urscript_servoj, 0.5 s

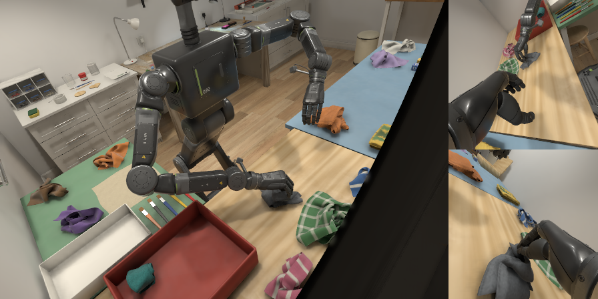R joints 42 44 -77 101 28 -14 25, 444 -41 841, 28 35 -89, 54 71 45, 0, tips 15 41 126, 20 49 125, 4 51 127, -13 47 122, -28 49 109. L joints 84 80 -100 122 106 -42 -39, 346 244 969, 3 -7 -100, -37 92 -7, 62, tips 15 -8 124, 21 -85 125, 4 -85 125, -13 -86 122, -28 -88 110. Torso joints 358. Base. Camera 843 -561 1619, -63 44 -64, 68 72 -17
servoj([0.7254, 0.7600, -1.3404, 1.7715, 0.4898, -0.2385, 0.4377]) # right
rq_move(255) # right
set_thumb([0.015, 0.041, 0.126]) # right
set_index([0.020, 0.049, 0.125]) # right
set_middle([0.004, 0.051, 0.127]) # right
set_ring([-0.013, 0.047, 0.122]) # right
set_little([-0.028, 0.049, 0.109]) # right
servoj([1.4654, 1.4016, -1.7392, 2.1220, 1.8468, -0.7273, -0.6840]) # left
rq_move(91) # left
set_thumb([0.015, -0.008, 0.124]) # left
set_index([0.021, -0.085, 0.125]) # left
set_middle([0.004, -0.085, 0.125]) # left
set_ring([-0.013, -0.086, 0.122]) # left
set_little([-0.028, -0.088, 0.110]) # left
set_torso([0.358])
set_base([0.000, 0.000, 0.0000])

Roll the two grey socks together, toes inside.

servoj([0.9774, 0.7230, -1.5855, 1.7489, 0.7055, -0.3873, 0.4034]) # right
set_thumb([0.017, 0.061, 0.119]) # right
set_index([0.020, 0.038, 0.121]) # right
set_middle([0.005, 0.045, 0.124]) # right
set_ring([-0.013, 0.048, 0.122]) # right
servoj([1.4628, 1.4003, -1.7411, 2.1204, 1.8461, -0.7240, -0.6860]) # left
rq_move(90) # left
set_torso([0.359])
set_base([0.000, 0.000, -0.0002])
